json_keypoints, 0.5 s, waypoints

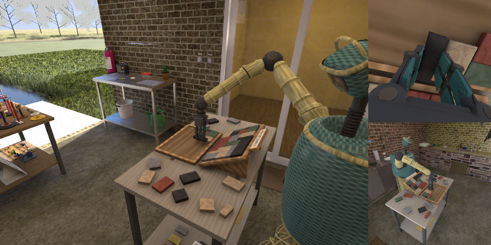R 756 -261 81, 0 1 -100, -4 -100 -1, 31. Base. Camera 192 806 756, 49 -76 -43, -84 -54 -1
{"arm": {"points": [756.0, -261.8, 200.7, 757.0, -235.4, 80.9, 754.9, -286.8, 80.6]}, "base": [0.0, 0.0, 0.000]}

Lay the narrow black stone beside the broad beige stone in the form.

{"arm": {"points": [751.0, -273.6, 197.2, 750.3, -253.0, 77.2, 751.1, -293.9, 77.2]}}
